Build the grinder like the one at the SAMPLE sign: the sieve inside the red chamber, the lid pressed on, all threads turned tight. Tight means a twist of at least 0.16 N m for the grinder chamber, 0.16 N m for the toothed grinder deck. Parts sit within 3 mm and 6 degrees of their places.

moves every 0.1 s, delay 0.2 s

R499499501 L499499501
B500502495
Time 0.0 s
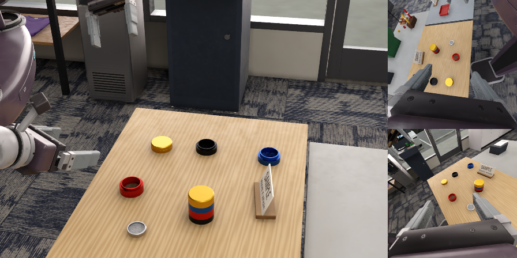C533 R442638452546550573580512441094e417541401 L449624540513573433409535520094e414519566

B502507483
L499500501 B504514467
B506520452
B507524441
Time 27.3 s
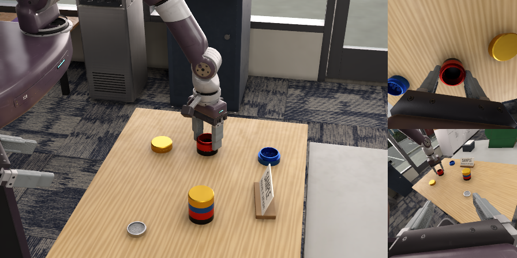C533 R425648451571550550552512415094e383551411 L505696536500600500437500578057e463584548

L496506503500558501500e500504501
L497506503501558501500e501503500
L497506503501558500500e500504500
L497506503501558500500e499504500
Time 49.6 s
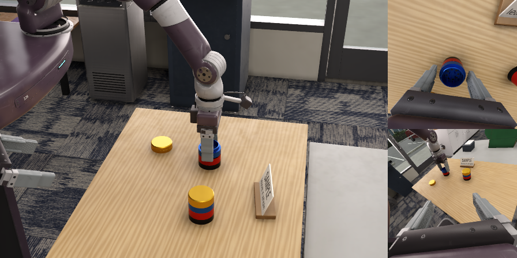C533 R425648451571550550552512415094e383551409 L506692521500600500483500401072e461585540

L499500501500496500500
L499499501500476500500
L499499501500453500500
L500499501500443500500
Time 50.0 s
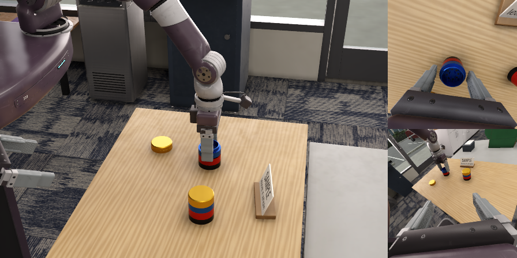C533 R425648451571550550552512415094e383551409 L505692521500600500486500401072e460585540

L499499501499441500500
L499499501499440500500
L499499501500441500500
L499499501500440500500e499501500
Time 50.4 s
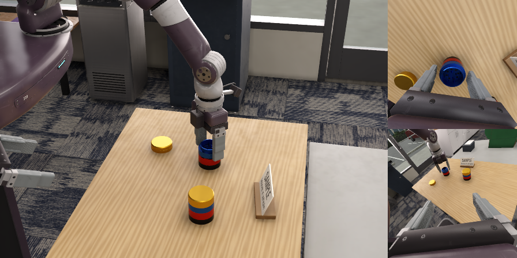C533 R425648451571550550552512415094e383551409 L505692521500600500560500420072e461585540

L500499501500440500500
L500499502500441500500
L499499502499441500500
Re500500499 L499499501499440500500e498502501
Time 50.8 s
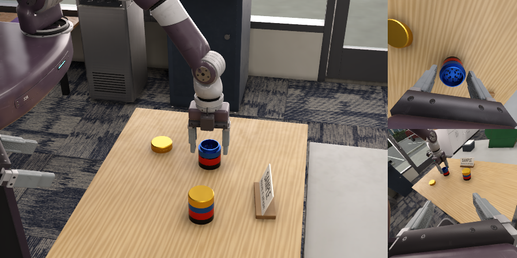C533 R425648451571550550552512415094e383551409 L506692521500600500600500497072e461585540

L499498501499440500500
L499499501500441500500
L500499501500441500500
L499499501499440500500
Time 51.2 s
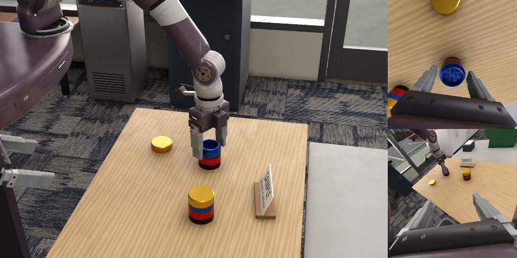C533 R425648451571550550552512415094e383551409 L505692521500600500565500576072e460585540

L499499501499440500500
L499499501499441500500
L499499501499441500500
Re500500499 L500498501499440500500e498502501
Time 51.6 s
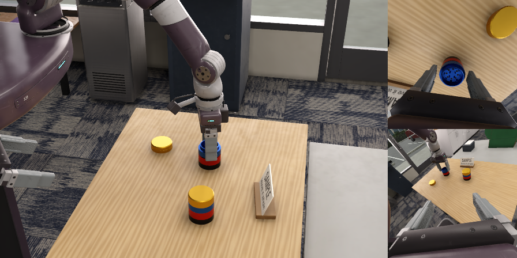C533 R425648451571550550552512415094e383551409 L505692521500600500470500596072e461584540

L500499501499441500500
L499499501499441500500
L499499501500440500500
L499499501500440500500
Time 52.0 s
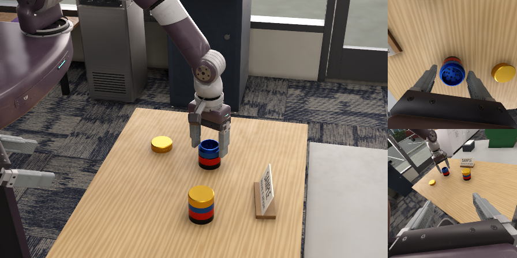C533 R425648451571550550552512415094e383551409 L505691521500600500407500537072e460584540

L499499501499441500500
L499499502499441500500
Re500500499 L499499502500445500460e498502501
L500499501500465500460
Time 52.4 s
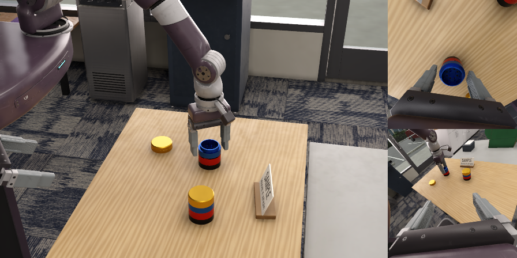C533 R425648451571550550552512415094e383551409 L505691521500600500408500460072e461584540

L499499500500487500460
L499499501500499500490
L499499501500502500490
L499502501500507500490
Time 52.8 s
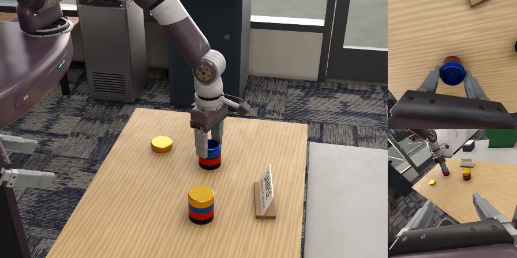C533 R425648451571550550552512415094e383551409 L505691521500600500442500418057e460585540

L500505501500516500500
L499505501500533500500
L499505501500549500500
L499505501500556500500
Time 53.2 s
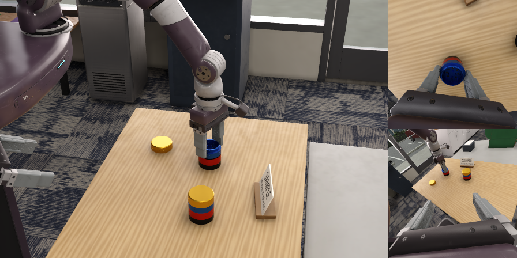C533 R425647451571550550552512415094e383551409 L505691521500600501433500426057e460585540

L499505502500558500500
L499505501500558500500
L498505501500557500500
L498505501500557500500e499504500
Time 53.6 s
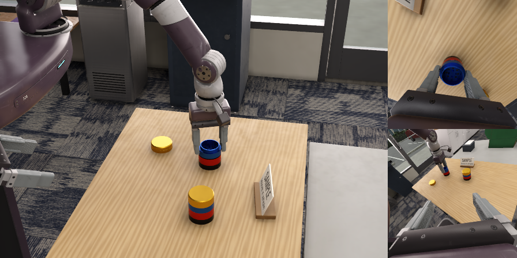C533 R425648451571550550552512415094e383551409 L506691521500600500400500506057e461584540

L498505502500558500500e498505501
L498505502501558499500e499504500
L498505502501558499500e500503500
L497506502500558500500e501503500
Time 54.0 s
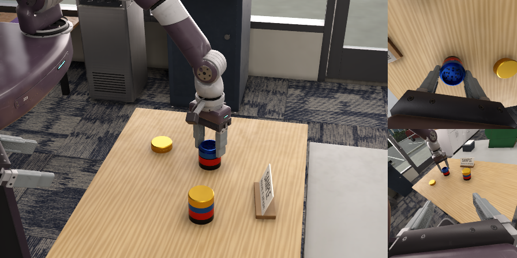C533 R425648451571550550552512415094e383551409 L506691521500600500431500572057e461585540

L497506502500558500500e501503500
L497506503501558500500e500503500
L497506503501558500500e500504500
L497506503501558501500e501504500
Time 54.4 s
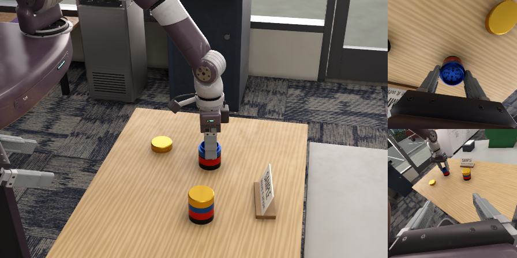C533 R425648451571550550552512415094e383551409 L506691521501600500509500600057e461585540

L497506503501558500500e501504500
L498506504501558500500e500504500
L498506504502558500500e500504499
L498506504502558499500e500503499
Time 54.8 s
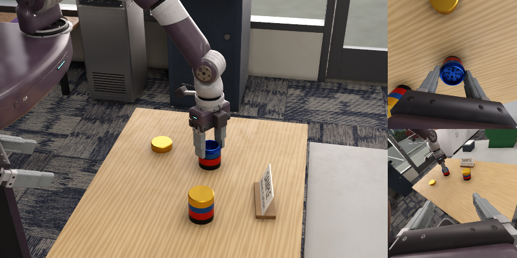C533 R425648451571550550552512415094e383551409 L506691520500600499587500549057e461585540

L498506504502559499500e500503499
L498506503501558499500e499503499
L499506503501557499500e499503500
L499506502500558499500e499503500
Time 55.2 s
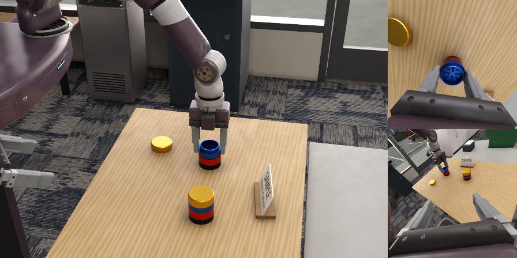C533 R425648451571550550552512415094e383551409 L506691521499600500597500476057e461585540

L499506502500558499500e500503500
L499506502500558499500e500503500
L499505502500555499500e500503500
L499504502500541500500e500502501
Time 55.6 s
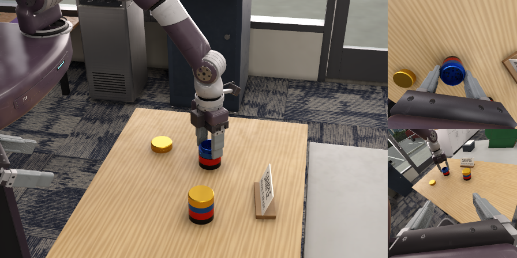C533 R425647451571550550552512415094e383551409 L505691521500600500545500411057e461585540

L499502502500524500515e500501501
L499502502500511500500
L499502501500504500500
hold
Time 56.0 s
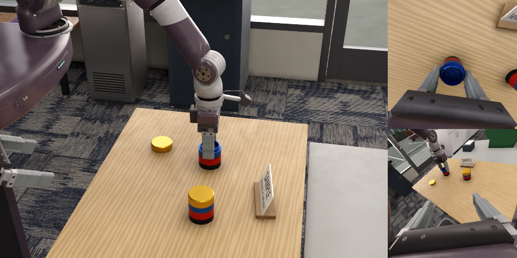C533 R425648451571550550552512415094e383551409 L505692521500600500486500401069e461585540

hold
hold
hold
L500499501499475500500
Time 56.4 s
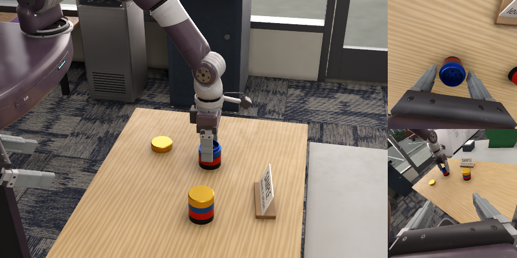C533 R425648451571550550552512415094e383551409 L505692521500600500483500401072e461585540

L500499501499450500500
L499499502500441500500
L499499502500441500500
Re500500499 L500499501499441500500e498502501
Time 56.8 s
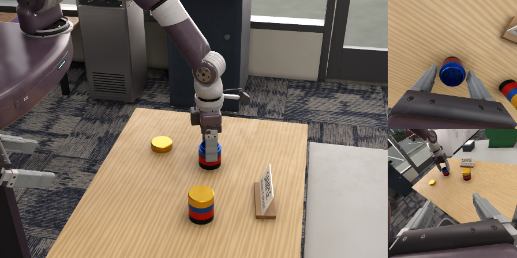C533 R425648451571550550552512415094e383551409 L506692521500600500519500402072e461585540

L500499501499441500500
L499499501500441500500
L499499501500441500500
L499499501499440500500
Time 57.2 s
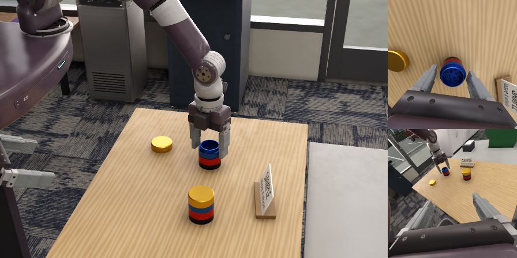C533 R425647451571550550552512415094e383551409 L506692521500600500589500454072e460585540

L499499501499440500500
L499499501499441501500
Re500500499 L500499501499441501500e499503501
L500499501500440500500
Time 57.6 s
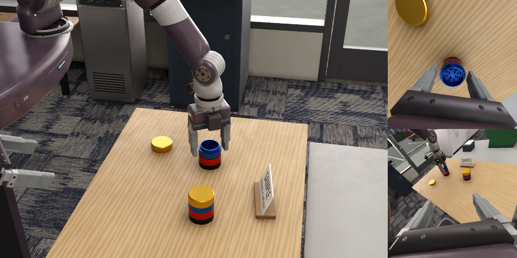C533 R425648451571550550552512415094e383551409 L505692521500600500591500540072e461584540

L499499501500440500500
L499499501499441500500
L499499501499441500500
L499499501500440500500
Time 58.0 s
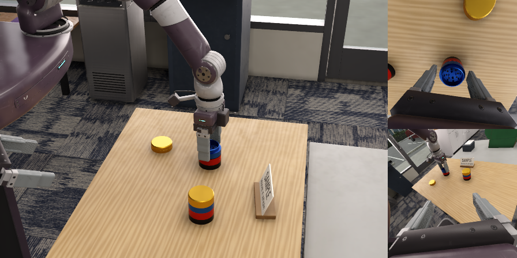C533 R425648451571550550552512415094e383551409 L506692521500600500526500597072e461585540

L499499501500440500500
Re500500499 L500499501499441500500e498502501
L500499501499441500500
L499499502499441500500
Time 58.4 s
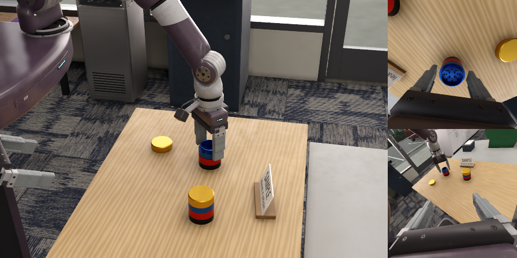C533 R425648451571550550552512415094e383551409 L506692521500600501440499580072e461584539

L499499502499441500500
L500499501500440500500
L500499501500440500500
L499499501499441500500
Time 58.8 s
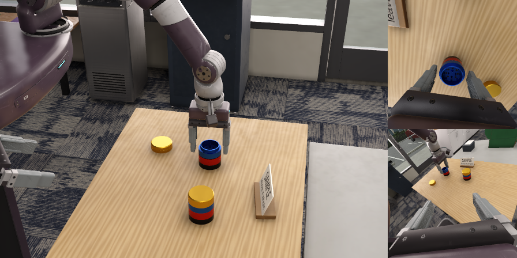C533 R425648451571550550552512415094e383551408 L506692521500600500400500504072e461584540

L499499501499445500460e498502501
L499499501500466500460
L499499501500488500460
L500499501500498500490
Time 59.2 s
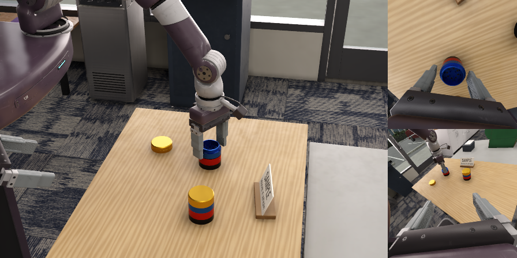C533 R425648451571550550552512415094e383551409 L506692521500600500433500426063e461585540

L500499501500502500490
L500502501500507499490
L499505501500516499500
L498505501500533500500
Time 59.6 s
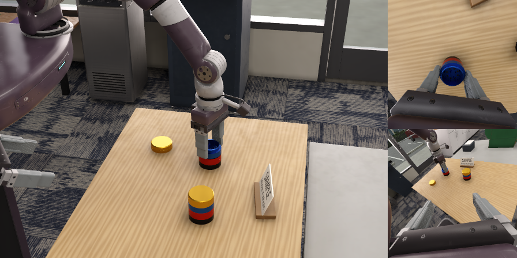C533 R425648451571550550552512415094e383551409 L506692521500600500440500420057e461585540

L498505501501549500500
L498505502501556500500
L498505502501558500500
L498505502501558500500
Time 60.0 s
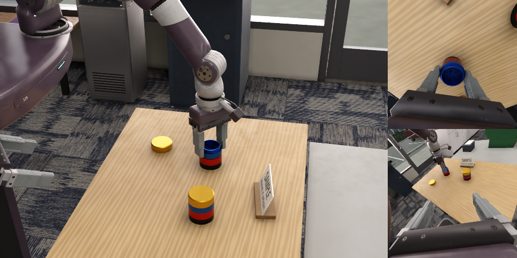C533 R425648451571550550552512415094e383551409 L506692521500600500411500454057e461585540

Re500500499 L498505502500558499500e498505500
L498505502500558499500e498504501
L498505502500558500500e500503500
L498506502501557500500e501503500
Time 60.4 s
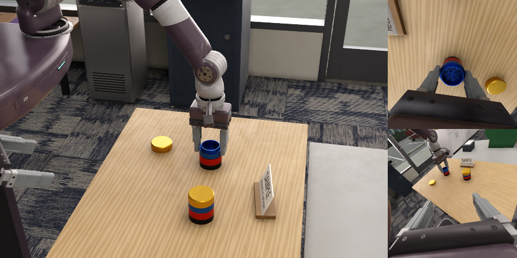C533 R425648451571550550552512415094e383551409 L506692521500600500407500537057e461585540

L498505502500558500500e500503500
L497505502500558500500e500503500
L497505502501558500500e500503500
L497505502501558500500e501503500
